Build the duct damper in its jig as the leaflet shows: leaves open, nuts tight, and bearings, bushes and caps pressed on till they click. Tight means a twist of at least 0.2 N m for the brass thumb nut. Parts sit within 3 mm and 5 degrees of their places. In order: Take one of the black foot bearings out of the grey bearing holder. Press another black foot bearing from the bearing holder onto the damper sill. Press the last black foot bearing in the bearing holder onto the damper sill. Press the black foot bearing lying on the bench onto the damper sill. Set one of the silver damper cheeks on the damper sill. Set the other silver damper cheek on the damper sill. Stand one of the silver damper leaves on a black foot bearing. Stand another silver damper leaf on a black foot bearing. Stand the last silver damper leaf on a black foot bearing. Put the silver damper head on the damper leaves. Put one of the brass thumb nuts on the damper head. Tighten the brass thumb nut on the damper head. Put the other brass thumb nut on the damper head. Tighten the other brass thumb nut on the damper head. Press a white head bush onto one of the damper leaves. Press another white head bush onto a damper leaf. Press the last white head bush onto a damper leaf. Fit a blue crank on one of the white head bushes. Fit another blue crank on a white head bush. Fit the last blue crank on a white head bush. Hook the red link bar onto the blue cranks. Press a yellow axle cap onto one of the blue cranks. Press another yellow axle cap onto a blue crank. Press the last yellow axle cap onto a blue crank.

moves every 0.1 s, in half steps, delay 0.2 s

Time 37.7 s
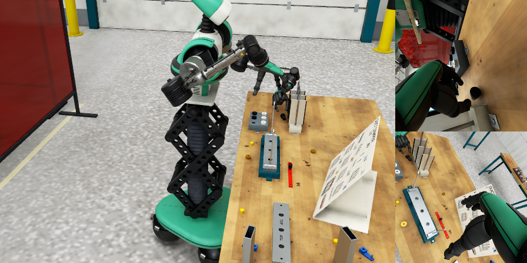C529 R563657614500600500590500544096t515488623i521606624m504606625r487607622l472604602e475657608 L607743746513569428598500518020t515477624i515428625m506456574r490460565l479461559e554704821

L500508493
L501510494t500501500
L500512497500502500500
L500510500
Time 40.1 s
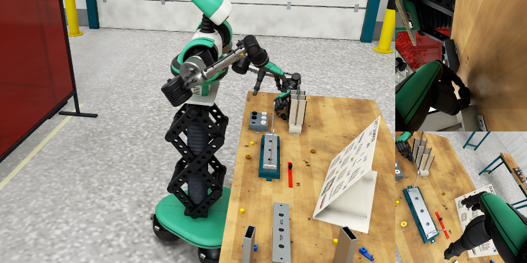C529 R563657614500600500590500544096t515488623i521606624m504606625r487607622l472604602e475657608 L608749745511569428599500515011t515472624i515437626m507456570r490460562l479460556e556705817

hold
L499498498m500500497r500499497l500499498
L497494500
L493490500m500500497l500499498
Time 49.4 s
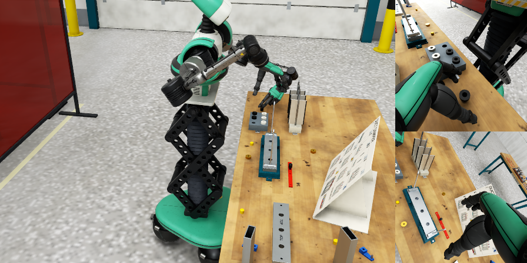C529 R563657614500600500590500544096t515488623i521606624m504606625r487607622l472604602e475657607 L584741764448583521537500593096t515510623i522396625m505402626r490460566l478461559e557697827

hold
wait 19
Lt500498501i500502501m500501500
L498496501498504497500t500489501i500511501m500507500
L498494501495508494500t500483501i500516501m500512500
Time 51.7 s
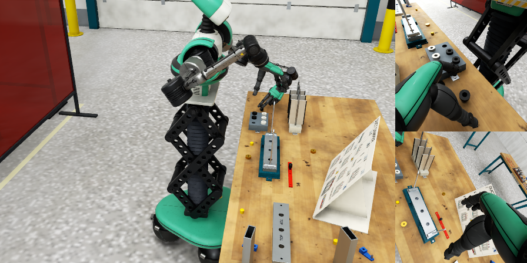C529 R563657614500600500590500544096t515488623i521606624m504606625r487607622l472604602e475657607 L584741764448583521537500593096t515512623i524394624m506394625r490460566l478461559e557697827

L498490501493514488500i500512500m500513500
L496486501490520480500t500489500i500510500m500513500
L494482502484526472500t500488500i500512500m500512500
L492480503479532468500t500487500i500512500m500512500
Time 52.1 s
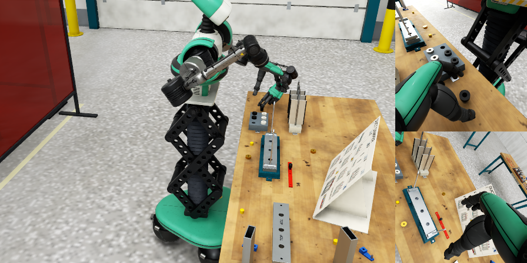C529 R563657614500600500590500544096t515488623i521606624m504606625r487607622l472604602e475657607 L584739764458588522546500589069t515494624i524411625m506410625r490460566l478461559e556696828

L494478505476534468500t500489500i500512500m500512500
L494480505473534470500t500497500i500505500m500510500
L495490506475532474500t500498500i500504500m500505500
L495502506478528477500t500498500m500503500
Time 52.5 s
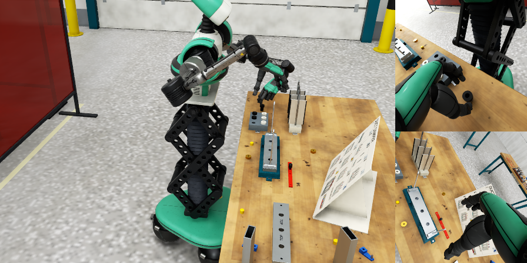C529 R563657614500600500590500544096t515488623i521606624m504606625r487607622l472604602e475657607 L584736765482597515564501577042t515481624i524425625m506423625r490460566l478461559e553693834

L496510505482520483500t500499500m500501500
L498512501487512490500t500494499i499504499m500504499r500500498l501500499
L498514501495506496500t500499500i500501500m501500500r500500501l501500500
L500514500499502498500t500495500i500502500m500502500r500500499
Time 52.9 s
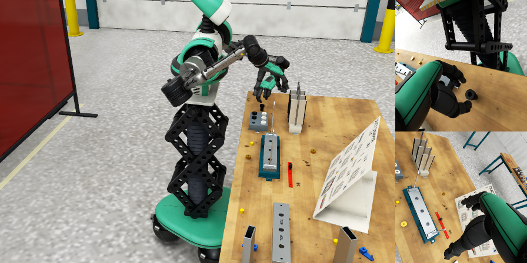C529 R563657614500600500590500544096t515488623i521606624m504606625r487607622l472604602e475657607 L584736765499600502577500564038t515480624i524428625m506428625r490460566l478461559e550692837

L500510500t500501501i500498501m500499501r500500501l500500501
Lt500501500
hold
Lm500499500
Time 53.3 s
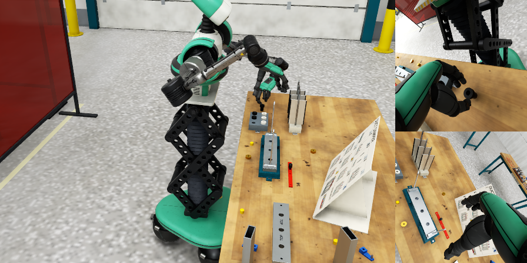C529 R563657614500600500590500544096t515488623i521606624m504606625r487607622l472604602e475657607 L584739765500600500578500562034t515477625i524429626m506429625r490460566l479461559e549692837

hold
L500504500
L498510501
L498516501
L498520501
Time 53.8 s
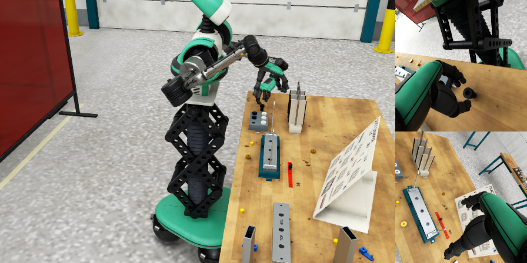C529 R563657614500600500590500544096t515488623i521606624m504606625r487607622l472604602e475657607 L584740765500600500578500562036t515478624i523428626m506428625r490460566l479461560e549692837

L500516500
L500510500
hold
hold
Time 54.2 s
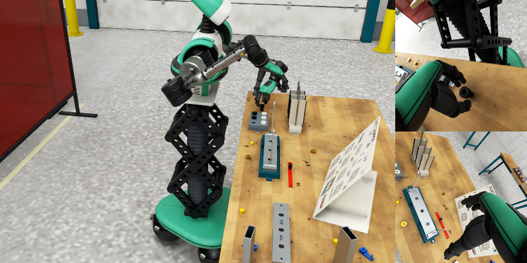C529 R563657614500600500590500544096t515488623i521606624m504606625r487607622l472604602e475657608 L584743766500600500578500562036t515478624i523428626m506428625r490460566l479461560e548693837

Lt500498500i500505499m500503500
Lt500495500i500507499m500505500
Li500506500m500505500
Lt500496500i500504500m500505500
Lt500497500i500504500m500505500
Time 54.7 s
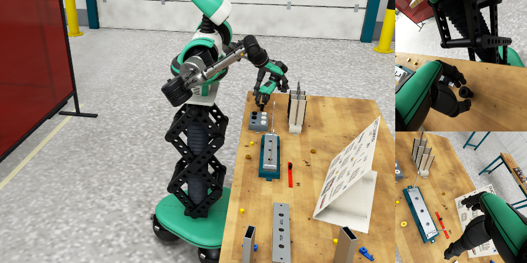C529 R563657614500600500590500544096t515488623i521606624m504606625r487607622l472604602e475657607 L583743766500600500578500562028t515475624i523433625m506431625r490460566l479461560e548693837

Lt500496500i500505500m500505500
Lt500496500i500505500m500506500
Lt500499500i500501500m500501500
Lt500494498i500501499m500502498r500500499l500500499
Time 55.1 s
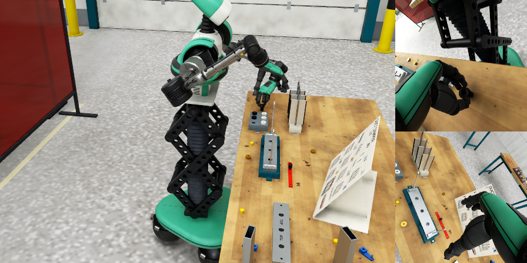C529 R563657614500600500590500544096t515488623i521606624m504606625r487607622l472604602e475657607 L583743766500600500578500562021t515473625i524438626m506436626r490460566l479461560e548693837

Lt501489497i499503498m500504497r500500497l500500497
Lt501488497i499505499m500505498l501500497
Li499505498r500500497
Lm499506498r500500497l501499498
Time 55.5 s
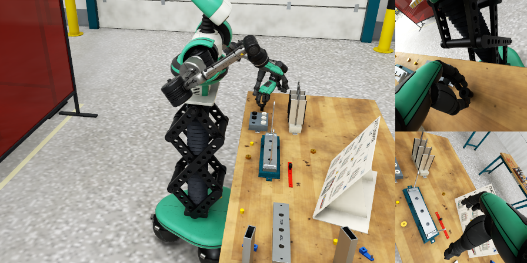C529 R563657614500600500590500544096t515488623i521606624m504606625r487607622l472604602e475657607 L583743766500600500578500562019t515471624i524438625m507437625r490460564l479461558e548693837

Lr500500497l500500498
Li499505499r500500497l500500498
Lr500500497l500500498
hold
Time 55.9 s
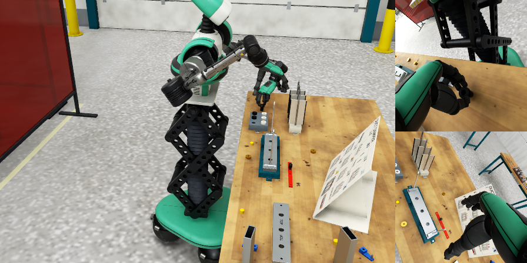C529 R563657614500600500590500544096t515488623i521606624m504606625r487607622l472604602e475657607 L583743766500600500578500562018t515471624i524438625m506437625r490460561l479460555e548693837

Lr500499498l500499498
hold
hold
Lr499499499l500499499
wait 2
L500492500t500489497r500498499
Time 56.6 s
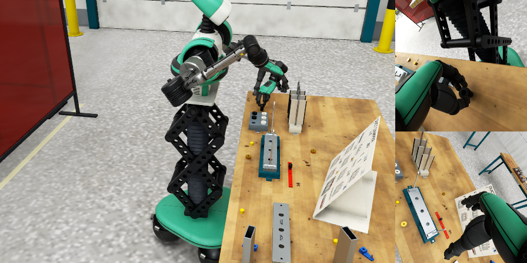C529 R563657614500600500590500544096t515488623i521606624m504606625r487607622l472604602e475657607 L583743766500600500578500562018t515471624i523438625m506437625r490459557l478459551e548693837

L500484500
L500470500
L502456499
L501442492500502500500
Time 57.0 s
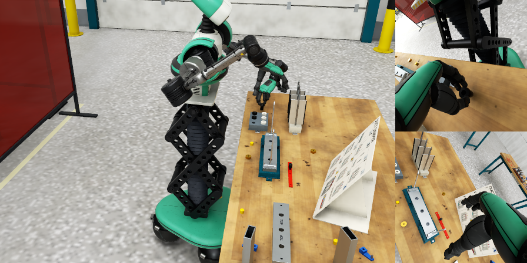C529 R563657614500600500590500544096t515488623i521606624m504606625r487607622l472604602e475657607 L583740766500600500578500562018t515471624i523439625m506438625r490457556l478458551e549692838

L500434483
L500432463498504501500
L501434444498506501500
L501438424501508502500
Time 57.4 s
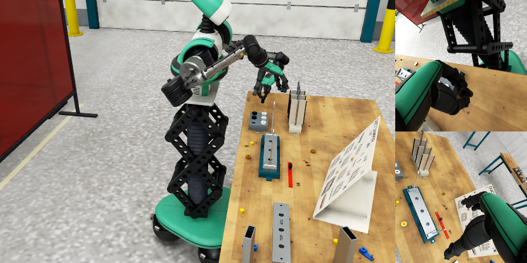C529 R563657614500600500590500544096t515488623i521606624m504606625r487607622l472604602e475657607 L583727761500600500579500561018t515471624i523439625m506438625r490457556l478458551e553691836

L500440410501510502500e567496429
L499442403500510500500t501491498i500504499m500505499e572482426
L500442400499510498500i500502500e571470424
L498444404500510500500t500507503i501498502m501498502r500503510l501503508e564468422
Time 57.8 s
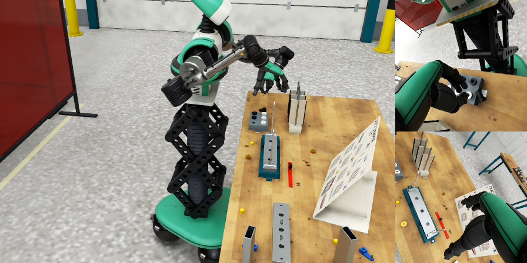C529 R563657614500600500590500544096t515488623i521606624m504606625r487607622l472604602e475657608 L584714743500600500583500555003t515461621i523443624m506443623r490457556l478458551e567690821

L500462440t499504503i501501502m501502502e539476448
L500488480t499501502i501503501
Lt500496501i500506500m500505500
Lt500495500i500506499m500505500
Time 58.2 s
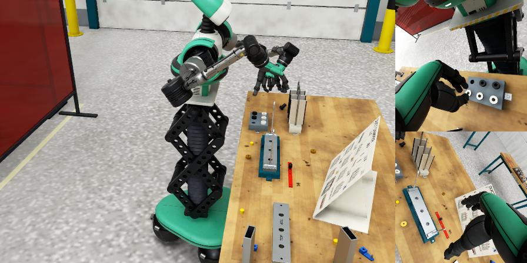C529 R563658614500600500590500544096t515488623i521606624m504606625r487607622l472604602e475657607 L584706730499600501586500552004t515464624i524445626m507445626r490460566l479461559e576686810

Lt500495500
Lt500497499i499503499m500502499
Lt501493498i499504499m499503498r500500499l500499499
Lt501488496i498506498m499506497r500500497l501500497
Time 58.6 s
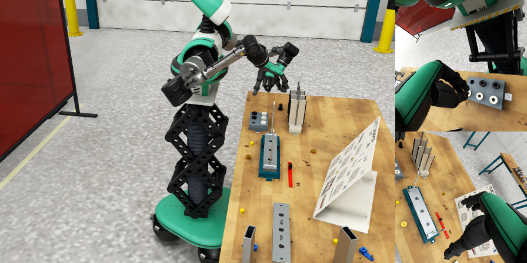C529 R563657614500600500590500544096t515488623i521606624m504606625r487607622l472604602e475657608 L584706730500600500586500552000t515460625i524449625m507449626r490460566l479461559e575686810

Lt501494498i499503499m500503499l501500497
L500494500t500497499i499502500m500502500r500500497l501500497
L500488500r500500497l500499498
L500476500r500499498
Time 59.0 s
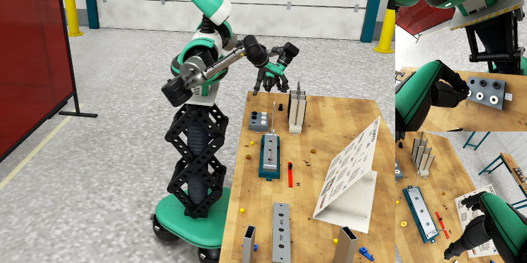C529 R563657614500600500590500544096t515488623i521606624m504606625r487607622l472604602e475657607 L584706730499600500586500552000t515458624i524450625m506450625r490460563l479461556e576686810

L498468501i500502499e510480500
L494472499500498500500t501499500i500498500m500498500r500499500e508480504
L488486497500496500500t500509500i502489501m500489500r500500502l500500502e502490506
L479516496500492500500t500518500i502482500m500482500r500502503l500501504
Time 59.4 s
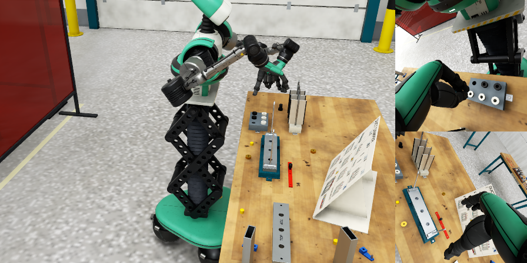C529 R563657614500600500590500544096t515488623i521606624m504606625r487607622l472604602e475657607 L583700730500600500585500552000t515459624i524450625m506449626r490459561l479460555e577683810

L471548494500490500500t500518500i500483500m500481500r500502503
L464576492500488500500i499488499r500500502
L458592491500488500500t500505500i499494500m500495500l500500502
L460598493500488500500r500499501l500500501
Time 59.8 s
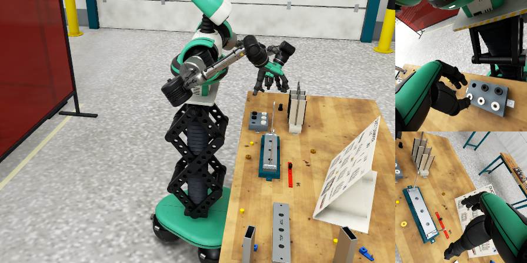C529 R563657614500600500590500544096t515488623i521606624m504606625r487607622l472604602e475657608 L577709729500600500582500558032t515477624i524431625m506429625r490461564l479461558e573687813

L462596493499488498500r500499501
L471584494499490498500
L479568496497494500500
L489548498498496501500
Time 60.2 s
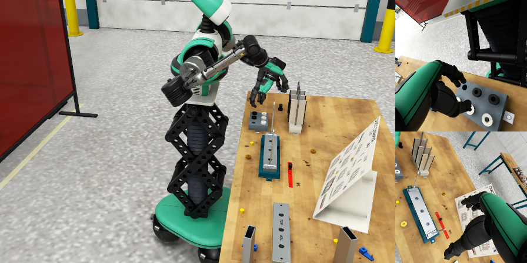C529 R563657614500600500590500544096t515488623i521606624m504606625r487607622l472604602e475657608 L569731727500600500576500565036t515479624i524428626m506428625r490460566l479461559e566695817

L494530499500498500500
L499516498
hold
hold
